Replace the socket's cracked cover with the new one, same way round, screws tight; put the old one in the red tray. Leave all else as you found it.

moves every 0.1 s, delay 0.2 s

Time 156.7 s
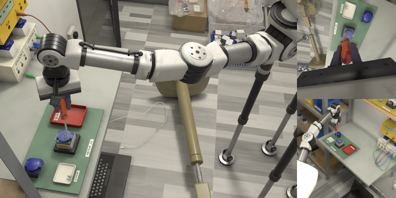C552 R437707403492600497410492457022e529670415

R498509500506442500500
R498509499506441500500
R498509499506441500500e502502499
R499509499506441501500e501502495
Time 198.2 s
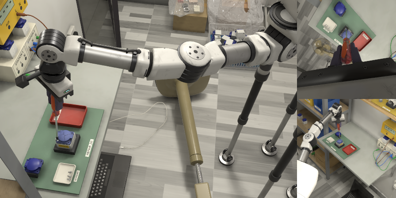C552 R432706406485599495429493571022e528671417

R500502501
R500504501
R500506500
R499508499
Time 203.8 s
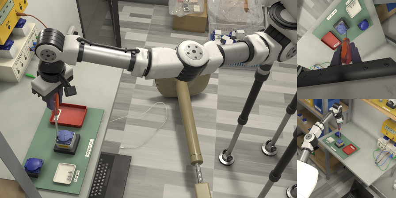C552 R431706407485599496436487425022e527671419

R501500501491557498500
R501500500490556499500
R502500499491556499500e503499493
R502500499491556498500
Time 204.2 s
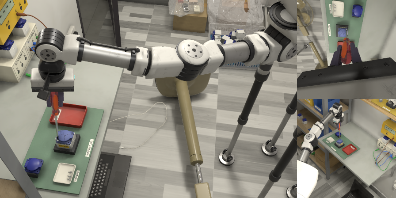C552 R432706407486599496401485496022e527671419

R501499499491553498500
R500500500494534499500
R500500500498514500500
hold
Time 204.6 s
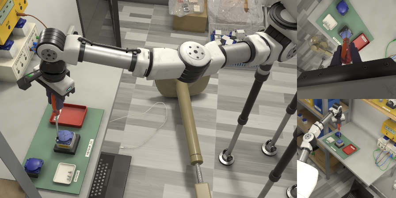C552 R432706406485599495428493569022e528671417

hold
R500501500
R499502499
R499504499
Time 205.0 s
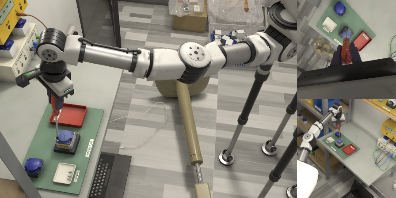C552 R432706406485599495429493570022e528671416

R499506499
R499508500
R498508500501497500500
R498509500504478500500
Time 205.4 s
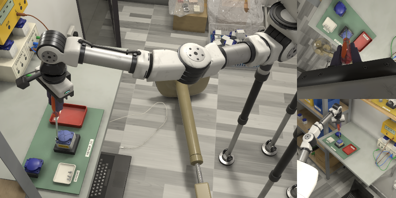C552 R432707406485599495429493570022e528672416

R497509500507457501500e500502501
R497509500510445501500e501501501
R497509499510443502500e499502500
R497509500510442501500
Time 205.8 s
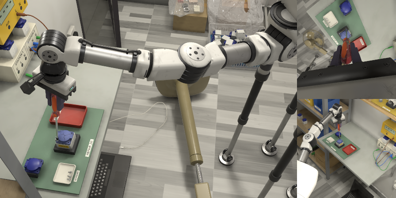C552 R432707406485599495405487528022e528671417

R497509500510442501500
R498509499510442501500
R498509499511442502500
R498509499511442502500
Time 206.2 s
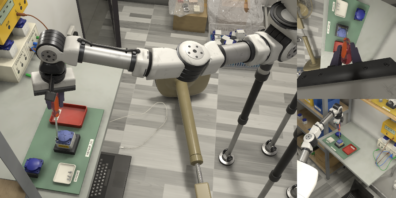C552 R431707406485599494410484459022e527671418

R498509499511442501500e501502501
R498509499511442501500e500501501
R498509499511442502500e499503498
R498509499511442502500e500504497
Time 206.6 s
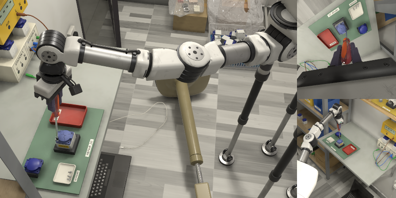C552 R431707406484599495478491403022e527671418

R498509499511443502500
R498509500511443502500
R498509500511442502500
R498509500512442502500
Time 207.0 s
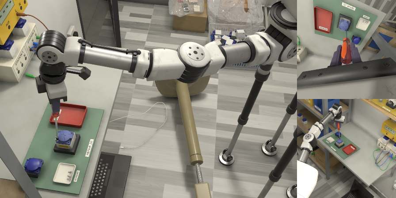C552 R431707406484599494546502411022e528672417

R498509500512442502500
R498509500511442502500e500502498
R498509501511443502500
R497509500511443502500
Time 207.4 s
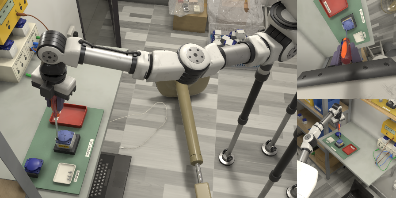C552 R432707405484599494595514473022e528673417

R497509501511442502500
R497509501511442503500
R497509500510446503500
R497509499508465502500e501503497
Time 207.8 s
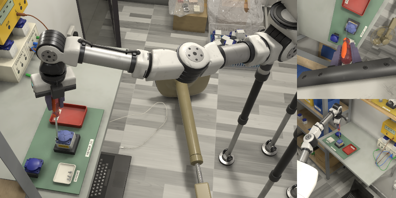C552 R432707406485599494584516551022e527672418

R497509500504485501500
hold
hold
R497504500
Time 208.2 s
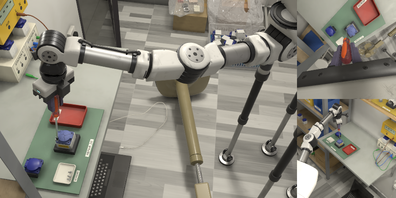C552 R432707406485599494557513581022e527672417

R498500500
R498497500501499501500
R499495501500503501500
R500495500497522500500
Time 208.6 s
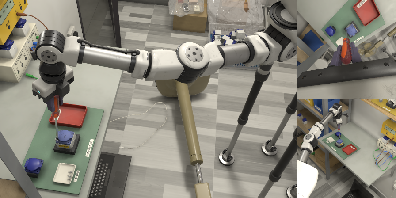C552 R432707406486599494556513582022e527672418

R500498500493543499500
R499500499491554499500
R499500500491556498500
R499499500491556498500e499496504
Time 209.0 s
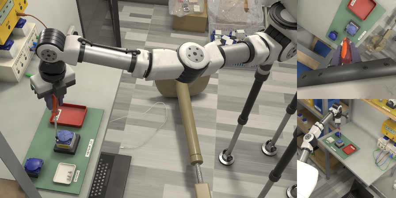C552 R431705406484599495584516553022e527672418

R499499501491556498500
R500500500491556498500
R500500501490556498500
R499500501490556498500
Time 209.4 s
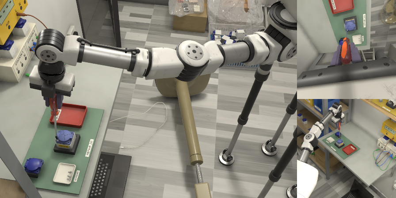C552 R431705406484599496593513465022e527671419

R499500501491556498500
R500500501491557498500e501497501
R501500501491557498500
R501500500491556498500
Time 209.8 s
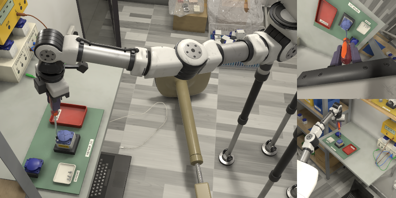C552 R431705406485599495539502408022e527671420

R500500501491556498500
R500500501491557498500
R501500501491557499500
R501500500490556499500e503499494
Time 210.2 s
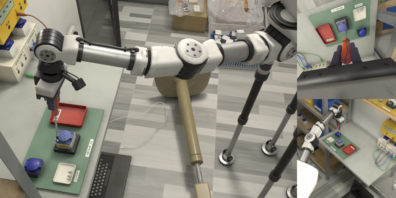C552 R431705406485599496470492405022e527671420

R501500499490556499500
R501499501491556498500
R502500501491556498500
R501500500490556498500
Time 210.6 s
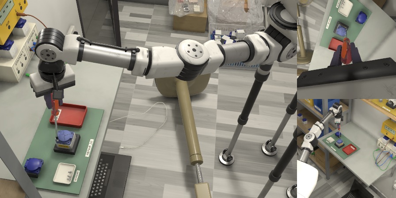C552 R431705406485599496407485466022e527671419

R501500499490557498500e503498497
R501500499491557498500
R501500499492553499500
R501500499495534499500
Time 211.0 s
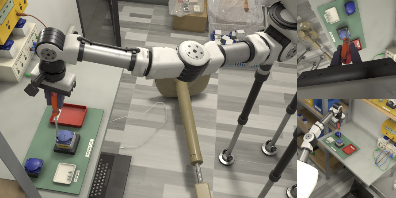C552 R432705406485599495408488536022e528671418

hold
R500499501499502500500
hold
R500500500500500500500
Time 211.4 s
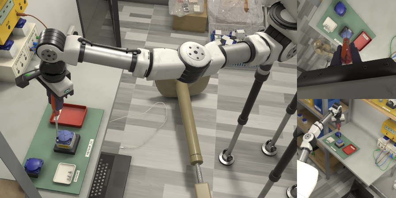C552 R432705406485599495429493570022e528671417

hold
hold
R500500500
R500502499
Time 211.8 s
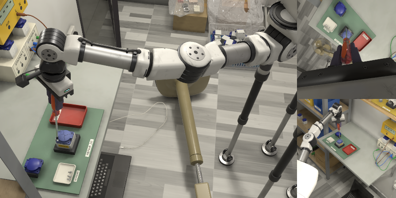C552 R432705406485599495429493570022e528671417

R500504499
R499506500
R499507500
R499509500501497500500
R498509499504478500500
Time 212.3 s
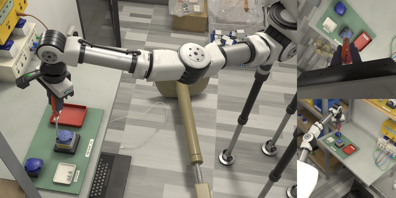C552 R432707406485599495429493570022e528671416

R497509499508457501500e499501502
R497509500509446501500
R498509500510443501500
R497509500510442501500
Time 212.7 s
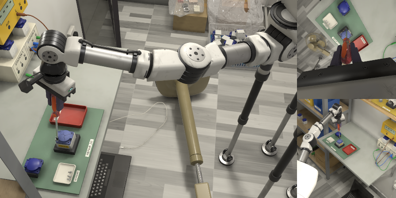C552 R432707406485599495408488538022e528671417

R498509499510442501500
R498509499510442501500
R498509499511442502500e499502498
R498509499511442501500e501501500
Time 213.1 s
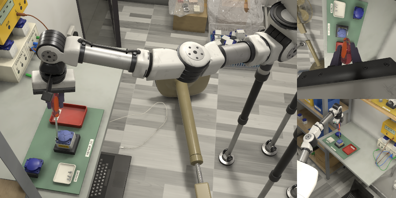C552 R431707406485599495410484459022e527672418

R498509499511442501500
R498509500511442501500
R498509499511442501500
R498509499511442501500
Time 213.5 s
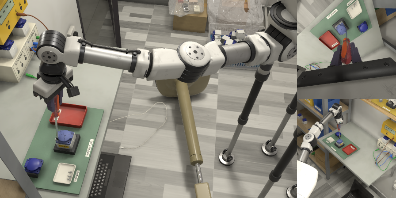C552 R431707406484599495459489409022e528671417

R498509500511442502500
R499509500511443502500e502503494
R499509499511443502500e501502496
R498509500511442502500e500503498
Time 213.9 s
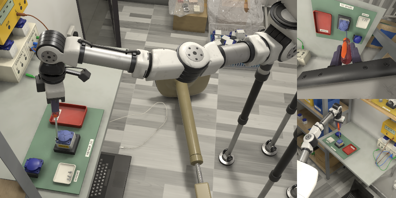C552 R431707406484599494538501407022e527672418

R498509501511442502500e499504498
R498509500511442502500e500505498
R498509500511443502500e500505498
R497509500511442502500e499505500
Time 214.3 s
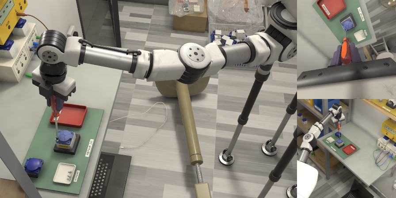C552 R432707405484599494595514473022e528672417

R497509500511442502500e500505500
R497509500511442502500e501505499
R497509500510446503500e500505496
R497509500507465502500
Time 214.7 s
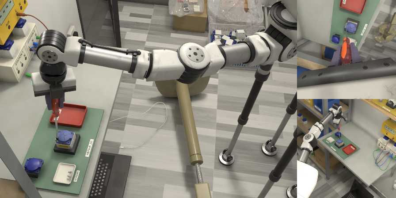C552 R432707405485599494589516542022e528672417

R497509500503485501500
hold
hold
R498505499
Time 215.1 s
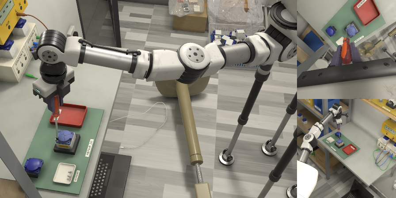C552 R432707406485599494557513581022e527673417

R498501500
R499497500
R499495501500503501500
R500495500497522500500
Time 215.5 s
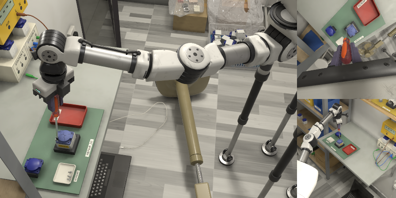C552 R432706405485599494556513582022e528672417

R500497499493543499500
R499499499491554498500
R499500500491556498500
R499500501491556498500e500497502
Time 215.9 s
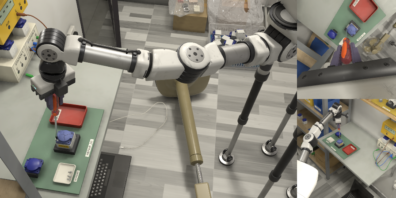C552 R432705406484599495583516553022e528672418

R500500500491556498500
R500500499490556498500
R499500501491556498500
R499500501491556498500
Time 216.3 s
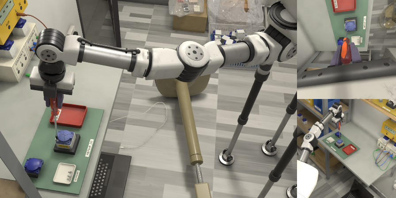C552 R431705405484599496596514475022e527671418

R499499501491556498500
R500500501490557499500e500497498
R500500501490557499500
R501500500491556498500
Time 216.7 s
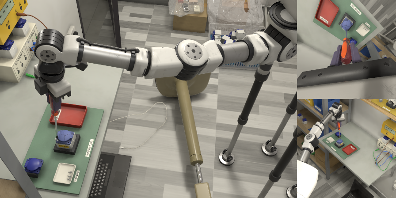C552 R431705406485599496549504413022e527671420

R501500501491556498500
R500500502490557498500
R501500501490557498500
R501500501491556498500e501498499
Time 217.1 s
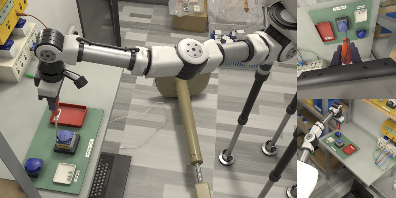C552 R431705406485599496480493402022e527671419

R501500500491556498500
R501500499491556499500
R501500500491556499500
R501500499490556498500
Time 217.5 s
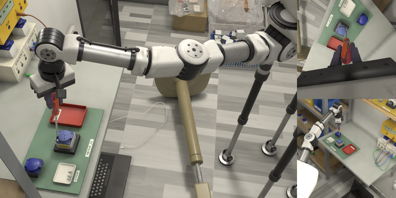C552 R432705406485599495411485457022e527671418

R501500500490557498500e502497498
R501500500491557498500
R501500498492553498500
R501500500495534499500
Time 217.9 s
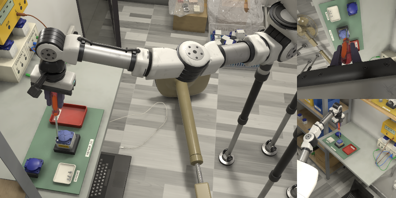C552 R432705406485599495408488536022e528670417

R500500500
R500499500499502500500
hold
hold
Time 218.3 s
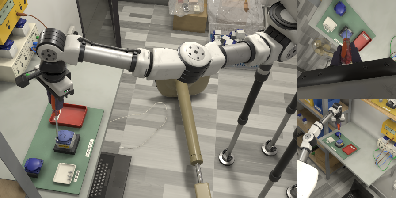C552 R432705406485599495429493570022e528670417

R500501500
R499502500
R499504499
R499506500
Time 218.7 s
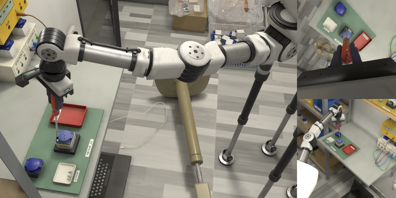C552 R432705406485599495429493570022e528670417

R499508499
R498508499501497500500
R498509499504479501500
R497509500507460501500
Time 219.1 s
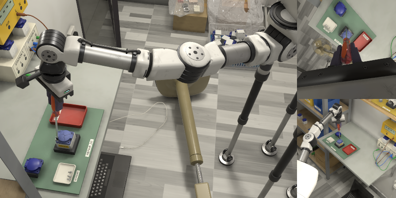C552 R432707406485599495429493570022e528671417

R497509500509449501500e499502502
R497509500509446501500e500501502
R497509499510445502500
R497509499510445502500
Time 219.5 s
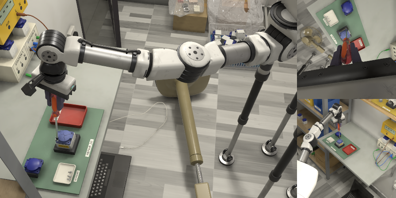C552 R432707406485599495406487531022e527671418

R497509499510445502500
R497509499510445501500
R497509499510445501500
R498509499510445502500e499502498
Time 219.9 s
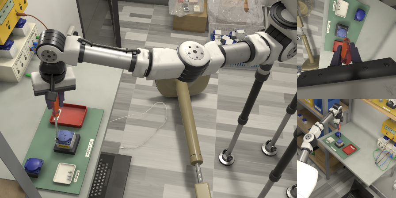C552 R431706406485599495416484448022e527672418

R498509499510446502500e501502496
R498509498510446502500e501503497
R498509499510445501500e500504500
R498509499510445502500e499505497
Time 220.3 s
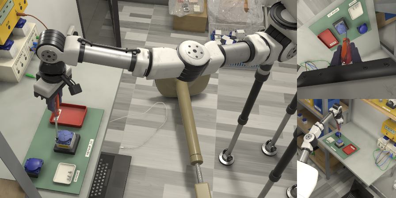C552 R431706406484599495476491403022e527671418

R498509499511445502500e500505496
R498509499511445502500e500504497
R498509500511445502500
R498509500510446502500
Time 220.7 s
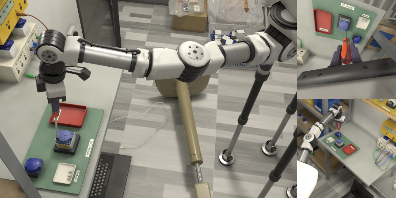C552 R431706405484599495550503413022e528672418

R498509500510447502500
R498509500511447502500
R498508500511446502500
R497508500510446502500e500502500
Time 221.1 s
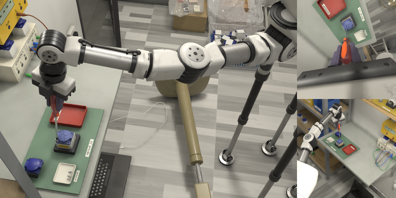C552 R432706405484599494595514472022e528673417

R497508501510446502500e501502499
R497508500510450502500e501503499
R497508500507467502500
hold
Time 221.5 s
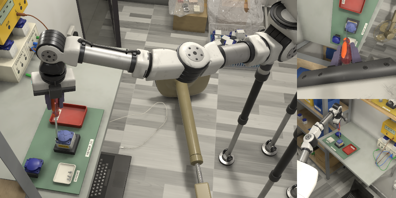C552 R432706406485599494587516547022e527672418

hold
hold
R498503500
R498496500501500501500
R500486498501499502500
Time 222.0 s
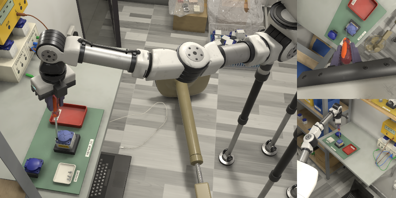C552 R432706406485599494576515564022e527672418

R502478494500497504500
R504484484500494504500
R503498475500491503500
R500516470501489502500
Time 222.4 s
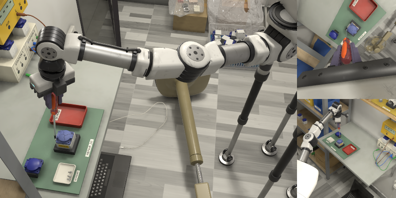C552 R432701404482598494573518566022e529670415

R499528471501490502500
R499532475500492501500
R500529481500495501500
R500523490500497500500
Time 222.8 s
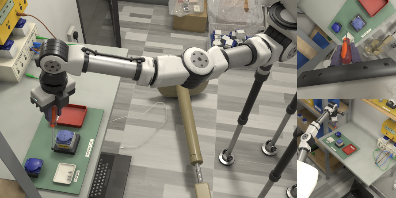C552 R432706394480598493564519575022e530673412

R503517494501499499500
R506508496501500497500
R509503496501500497500
R510500497501500497500
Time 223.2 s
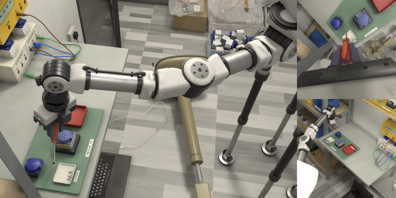C552 R433716388480598492560518578022e531679409

R511501495501500496500
R510501495502500496500
R510501495502500496500
R510501495501500496500e504497497
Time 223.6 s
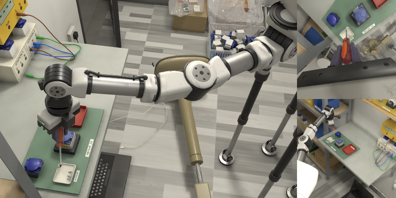C552 R437717386486599494561514578022e532679408

R510501496501500497500e503497495
R508500497501500497500
R507500497
R506498497501501498500
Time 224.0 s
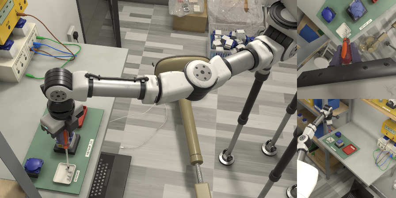C552 R441718385490599495562510578022e533678407

R507498497
R505495498500500498500
R504493498
R503491500
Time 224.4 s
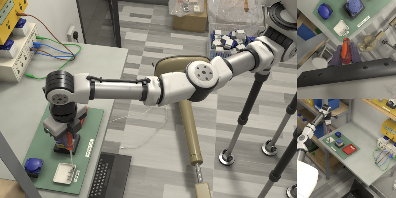C552 R444717383493600497562507578022e534678406

R502492500
R501495500
hold
hold
